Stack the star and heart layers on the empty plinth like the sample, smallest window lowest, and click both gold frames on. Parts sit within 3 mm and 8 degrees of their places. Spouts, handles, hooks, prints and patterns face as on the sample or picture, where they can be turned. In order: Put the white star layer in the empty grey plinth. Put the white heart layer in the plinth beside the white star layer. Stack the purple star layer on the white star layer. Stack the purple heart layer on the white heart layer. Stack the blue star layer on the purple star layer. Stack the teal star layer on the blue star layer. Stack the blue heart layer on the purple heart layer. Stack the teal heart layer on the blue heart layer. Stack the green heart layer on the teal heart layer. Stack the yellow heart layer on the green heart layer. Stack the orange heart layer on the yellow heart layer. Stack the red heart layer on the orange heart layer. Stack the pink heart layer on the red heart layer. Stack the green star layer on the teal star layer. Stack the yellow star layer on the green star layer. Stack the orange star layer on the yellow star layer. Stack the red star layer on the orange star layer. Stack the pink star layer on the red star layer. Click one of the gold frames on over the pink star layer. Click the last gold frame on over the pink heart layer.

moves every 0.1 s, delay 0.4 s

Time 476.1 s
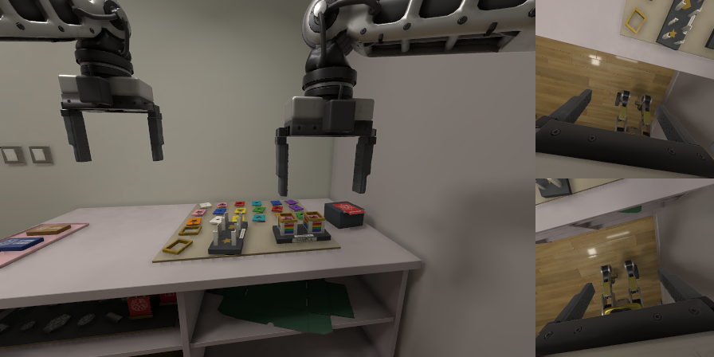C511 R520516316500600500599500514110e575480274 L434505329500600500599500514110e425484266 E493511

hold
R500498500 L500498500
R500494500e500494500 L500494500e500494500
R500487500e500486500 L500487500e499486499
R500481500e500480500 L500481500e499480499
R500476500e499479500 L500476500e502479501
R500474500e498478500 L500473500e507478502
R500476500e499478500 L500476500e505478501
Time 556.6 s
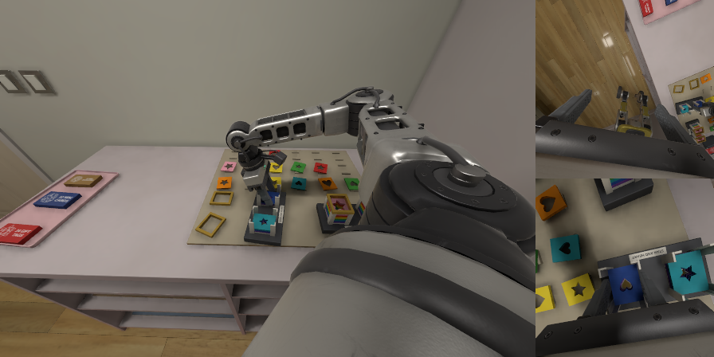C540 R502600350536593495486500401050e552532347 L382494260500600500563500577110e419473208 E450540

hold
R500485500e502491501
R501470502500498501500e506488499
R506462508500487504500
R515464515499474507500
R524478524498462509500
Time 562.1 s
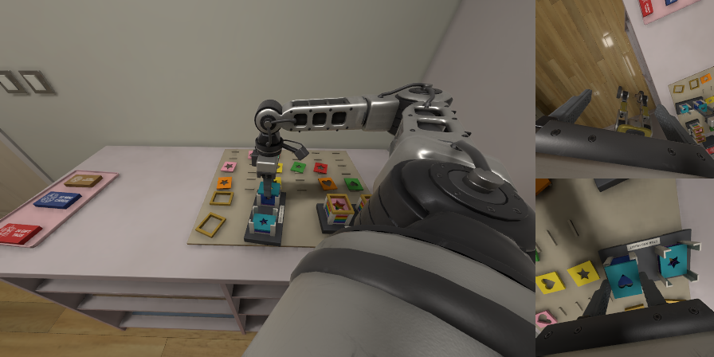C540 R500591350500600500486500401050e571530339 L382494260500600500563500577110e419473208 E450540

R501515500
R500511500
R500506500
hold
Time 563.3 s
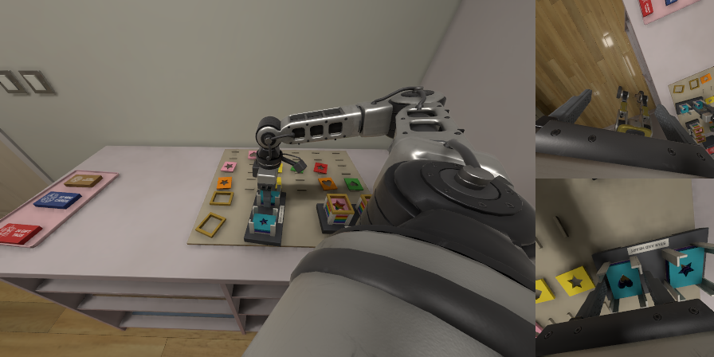C540 R500600350500600500486500401065e570531340 L382494260500600500563500577110e419473208 E450540

R502469501
R513463504500499501500
R527468508
R540482512500498500500
R549496514500498500500
R553504515500498501500
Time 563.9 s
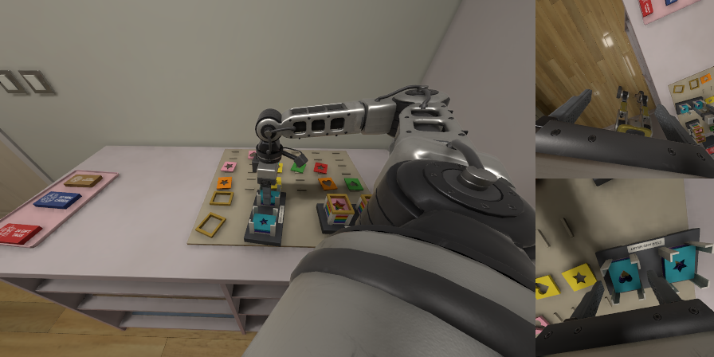C540 R500593350499600500486500401076e571530339 L382494260500600500563500577110e419473208 E450540

R553507516500498501500e529508467
R552509516500497500500e525508469
R552510516500497500500e521506471
R552511515500498501500e518504472
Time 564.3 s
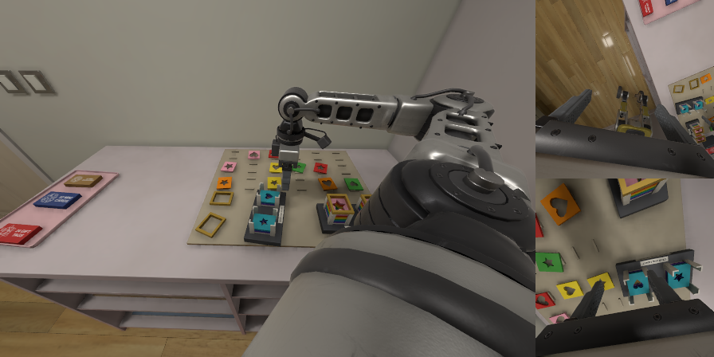C540 R515585355498600500489500401076e584531330 L382494260500600500563500577110e419473208 E450540

R552511515500498501500e514503476
R552511516500498500500e511502480
R552511516500497500500e508502484
R551511515e506503487
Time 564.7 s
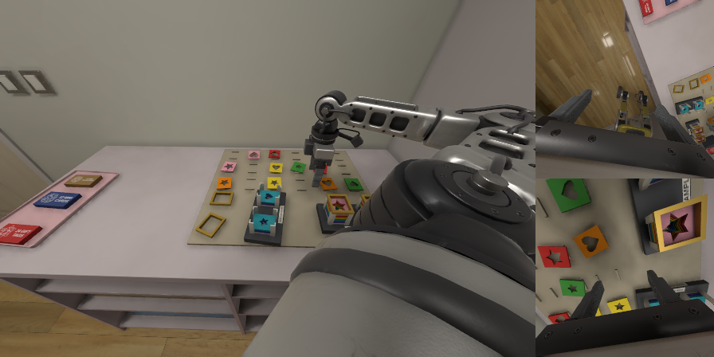C540 R538589362497600500493500400076e595534316 L382494260500600500563500577110e419473208 E450540

R549512514501498501500
R537515511
R524517507500499500500
R511512504
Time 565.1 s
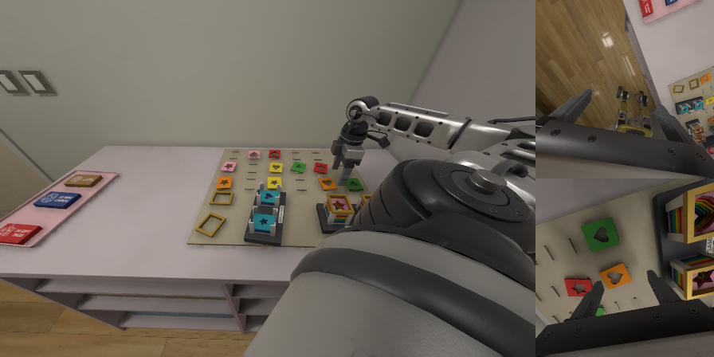C540 R560593369496600499496499400076e600535308 L382494260500600500563500577110e419473208 E450540

hold
hold
R499500500
hold
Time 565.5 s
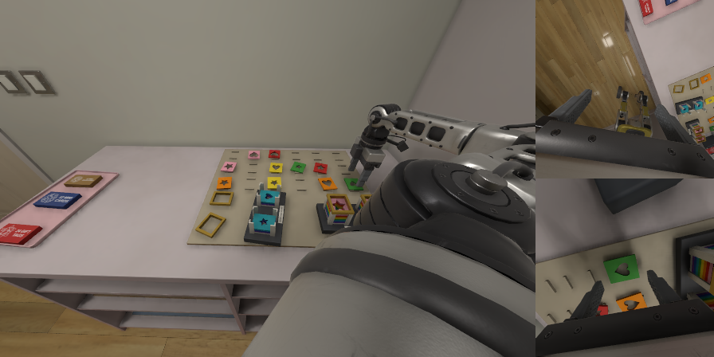C540 R576599373494600500498500400076e601535306 L382494260500600500563500577110e419473208 E450540

hold
R500506500501500500494
R500512500
R500514500
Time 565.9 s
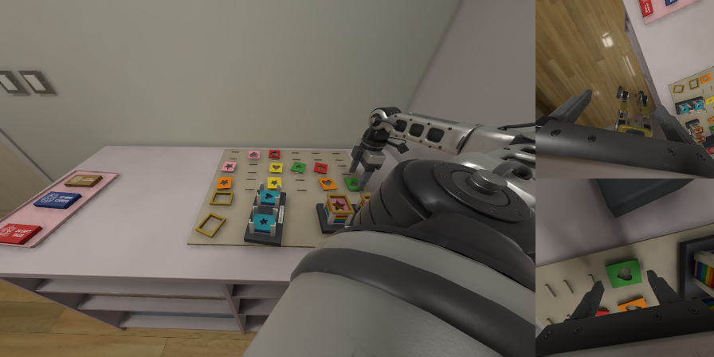C540 R577601374495600500498500400076e601535306 L382494260500600500563500577110e419473208 E450540

R499512500
R499507500
R500503500
hold
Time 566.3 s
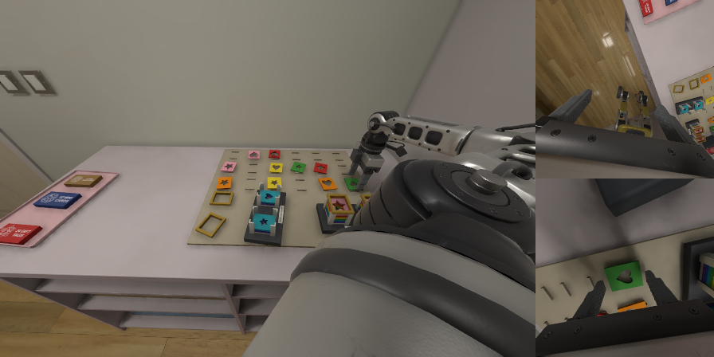C540 R577604374495600501498500400070e601536306 L382494260500600500563500577110e419473208 E450540

R500500500500500500488
hold
hold
hold
hold
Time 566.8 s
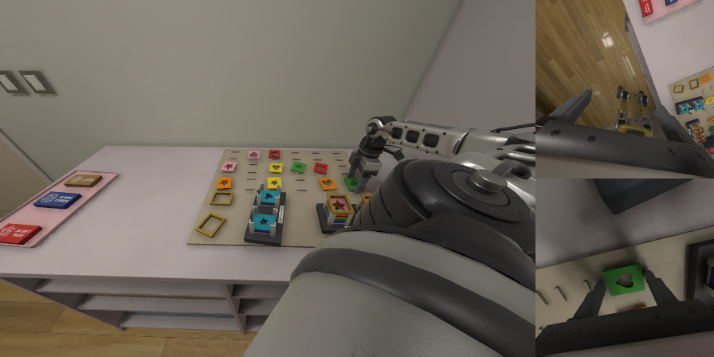C540 R577607374495600500498500400070e601536306 L382494260500600500563500577110e419473208 E450540

hold
hold
hold
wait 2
R492487498500506500500e501501498
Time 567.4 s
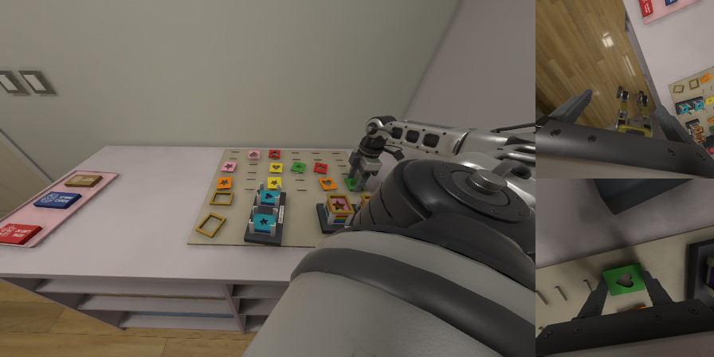C540 R577607374495600500498500400061e601536306 L382494260500600500563500577110e419473208 E450540

R482476495500513500500e502500496
R467474490500522500500e501499498
R454480487500529500500e499497503
R447483485500533500500e496498509
R447484484499534500500e494499513
R447484485499535501500e491499518
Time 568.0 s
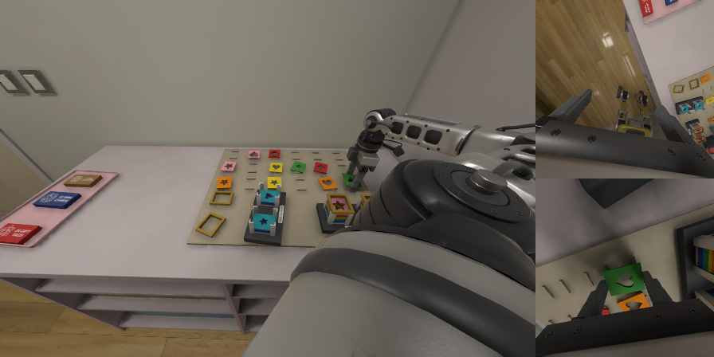C540 R572600372495600502485501401061e601536305 L382494260500600500563500577110e419473208 E450540

R448484485500535500500e487499523
R447484485500535500500
R447484484500534500500
R447488484500534501500
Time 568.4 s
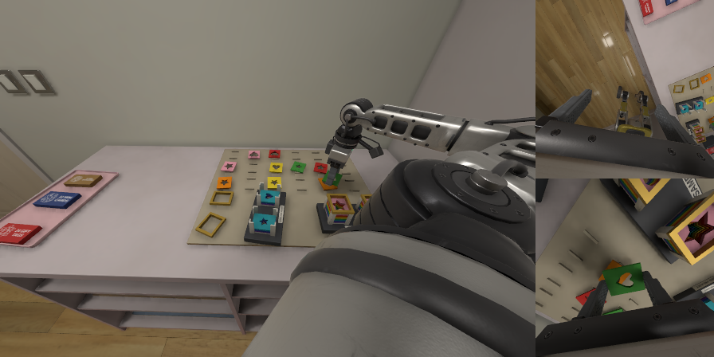C540 R550593366496600503441501419061e600535308 L382494260500600500563500577110e419473208 E450540

R446492484500535501500
R446496484500535500500
R448499484500533500500
R459508487500525501500
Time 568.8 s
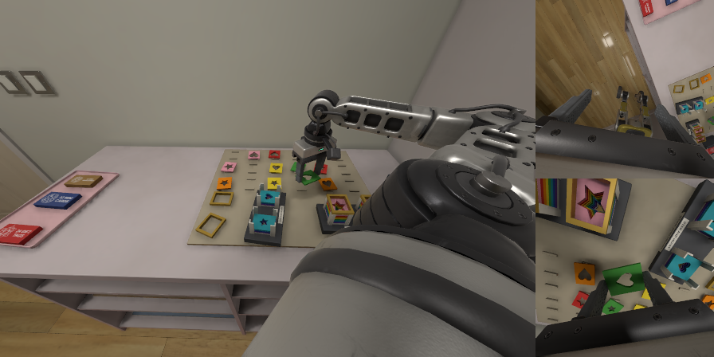C540 R527586359499600505410501457061e593534320 L382494260500600500563500577110e419473208 E450540

R472515491500517501500
R487514496
R496508499500503500500
R500504500
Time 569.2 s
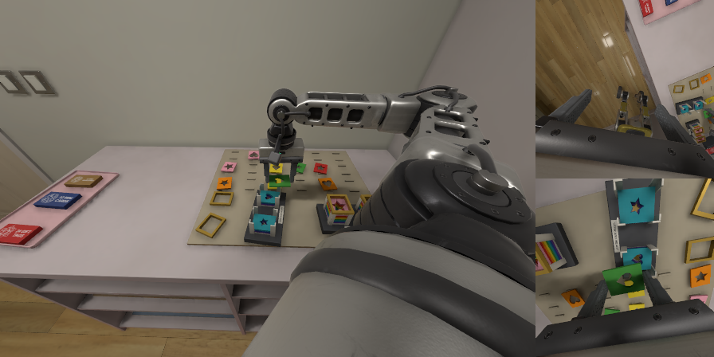C540 R505585352501600506400501503061e578530335 L382494260500600500563500577110e419473208 E450540

hold
hold
hold
hold
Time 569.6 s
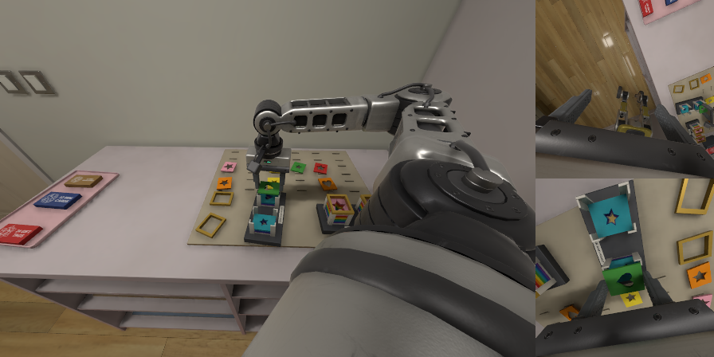C540 R500590350501600505401501514061e571530339 L382494260500600500563500577110e419473208 E450540

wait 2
R500501501
R500503501
R500505500
R500506500
R500509500
R500511500
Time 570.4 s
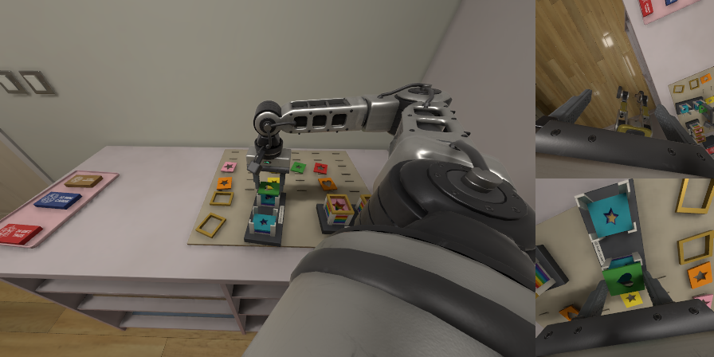C540 R500590350501600505401501514061e571530339 L382494260500600500563500577110e419473208 E450540

R500513500
R500513500
R500510500
R500505500
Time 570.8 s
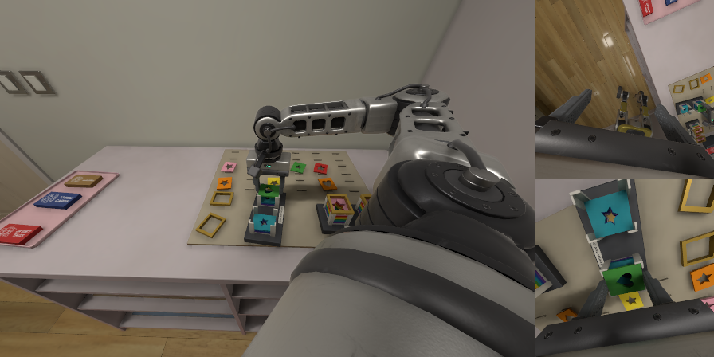C540 R500594350501600505401501514061e571530339 L382494260500600500563500577110e419473208 E450540

hold
hold
hold
R500500500500500500515
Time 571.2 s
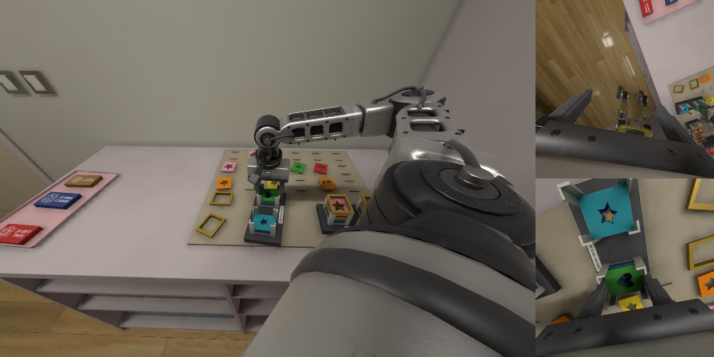C540 R500598350501600505401501514061e570531340 L382494260500600500563500577110e419473208 E450540

hold
hold
hold
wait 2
R500484500
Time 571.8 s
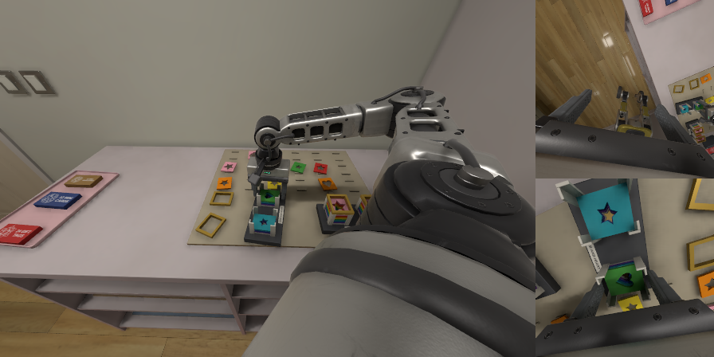C540 R500598350501600505401501514076e570531340 L382494260500600500563500577110e419473208 E450540

R501469503
R503466519499500501500
R505475536498499500488
R507489548498499500500
R508502554499499500500
R509513555499499500500
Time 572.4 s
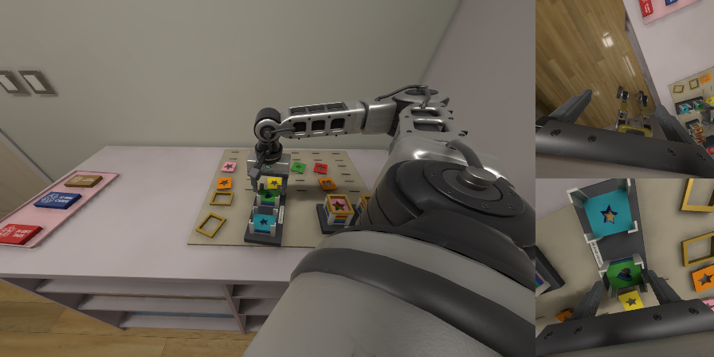C540 R500592351501600505401501514076e571530339 L382494260500600500563500577110e419473208 E450540

R509519554499498501500
R509523553499498501500e478499510 Le500501500
R508524550499499500500
R506523539
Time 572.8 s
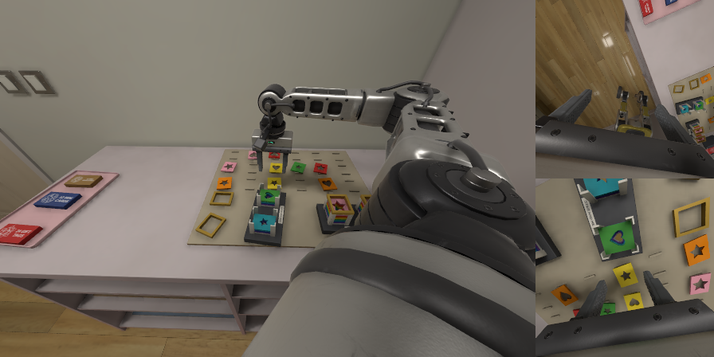C540 R503586369501600503401500513064e569529340 L382494260500600500563500577110e419473208 E450540

R504523524
R502516512
R501507504500499500500
hold
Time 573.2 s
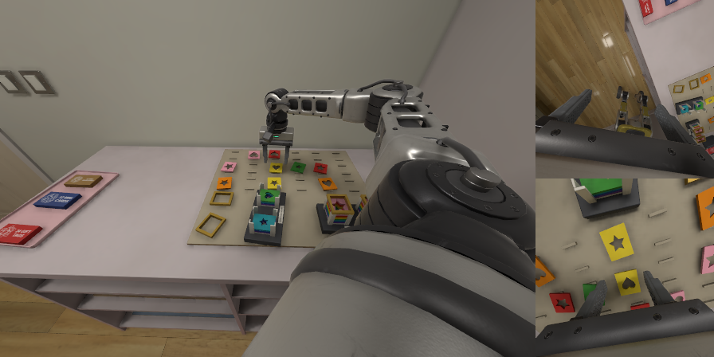C540 R506594391500600500401500511064e560529344 L382494260500600500563500577110e419473208 E450540

hold
hold
R500506500
R500512501
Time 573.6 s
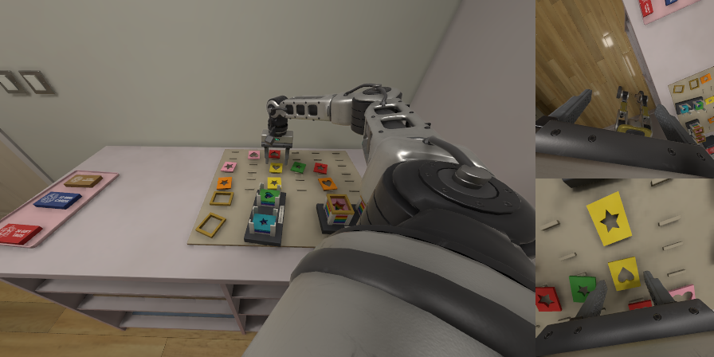C540 R507601398500600500401500510064e555531346 L382494260500600500563500577110e419473208 E450540

R500515501
R499513501501500500500
R499508500
hold
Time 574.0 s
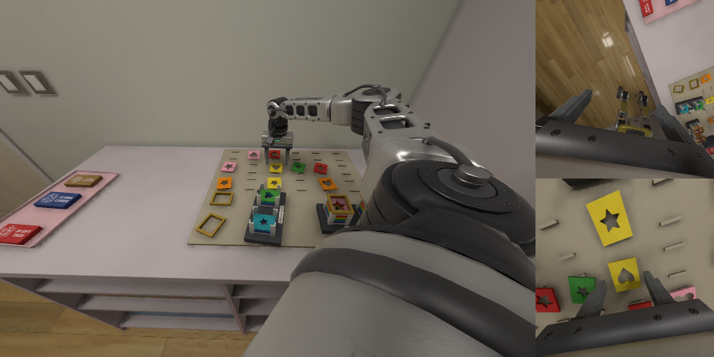C540 R507603398500600500401500510064e555531346 L382494260500600500563500577110e419473208 E450540

hold
R501499501500500500482
hold
R500500500
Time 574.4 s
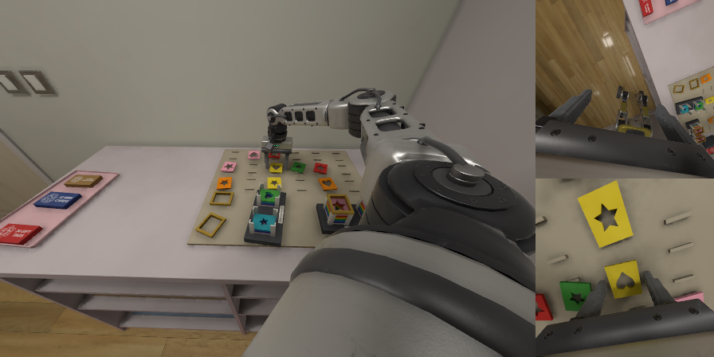C540 R507607398500600500401500510064e554533346 L382494260500600500563500577110e419473208 E450540

hold
hold
R500500500
hold
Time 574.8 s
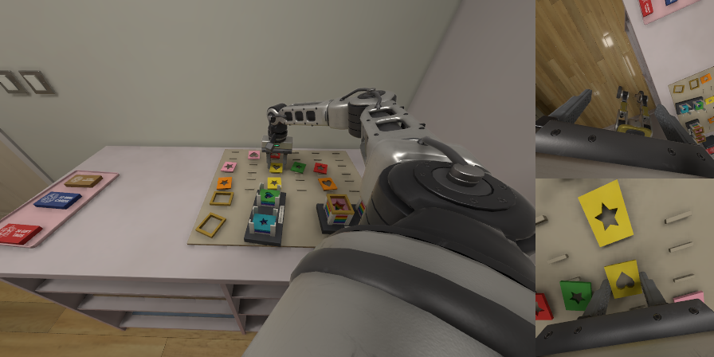C540 R507607398500600500401500510050e554533346 L382494260500600500563500577110e419473208 E450540

hold
R499487494500493500500
R498474487500484500500
R495468474500471500500
R494470462499461500500
R493471456499457500500
R493473454499456500500
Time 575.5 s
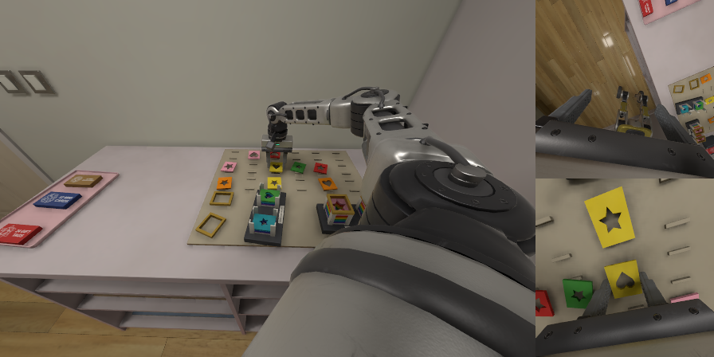C540 R507604396500600501400500503050e555532346 L382494260500600500563500577110e419473208 E450540

R492477452500456500500
R492483449500456500500
R491491448499455500500
R491499449499457499500
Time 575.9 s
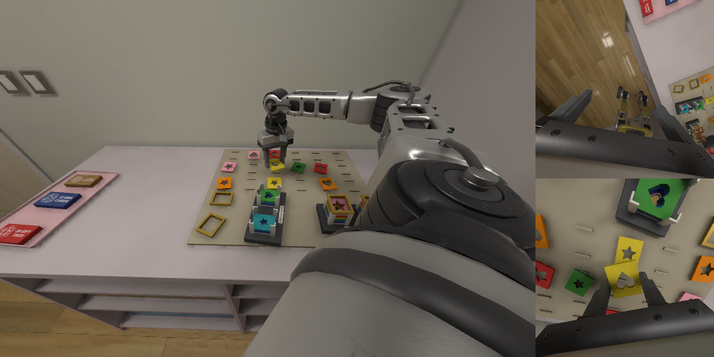C540 R504591381499600501414500450050e564530343 L382494260500600500563500577110e419473208 E450540

R494509460499468499500
R496515474499481500500
R498514488499491500500
R499509496
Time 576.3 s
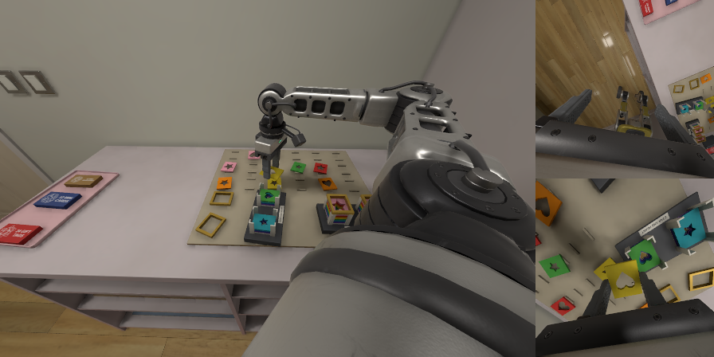C540 R501585360499600501462501407050e570529339 L382494260500600500563500577110e419473208 E450540

hold
hold
hold
R500503500
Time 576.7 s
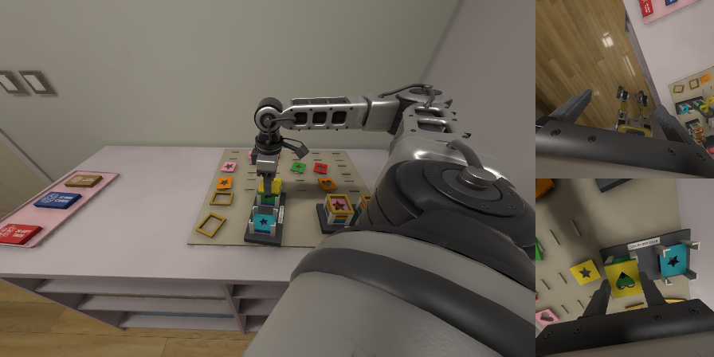C540 R500590350500600500487500401050e571530339 L382494260500600500563500577110e419473208 E450540

R500505500
R500506500
R499507500
R499512500
R500516500
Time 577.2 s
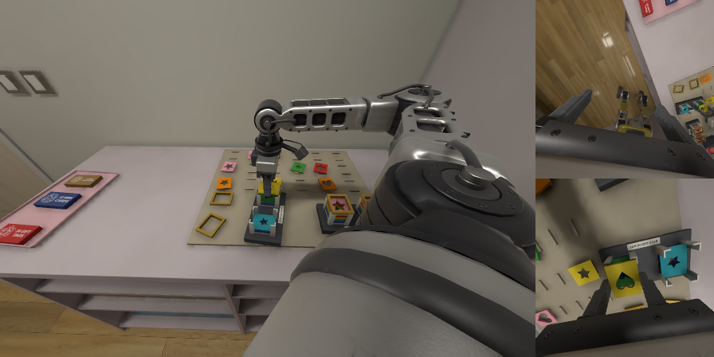C540 R500591350500600500487500401050e571530339 L382494260500600500563500577110e419473208 E450540

R501513500
R501507500
hold
hold
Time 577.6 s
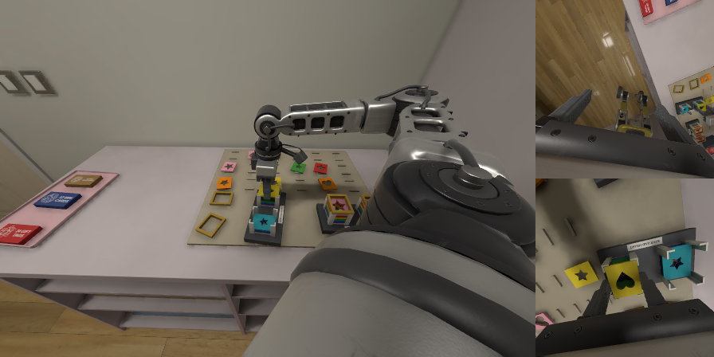C540 R499594350500600500487500401050e570531340 L382494260500600500563500577110e419473208 E450540

hold
R500501500500500500515
hold
hold
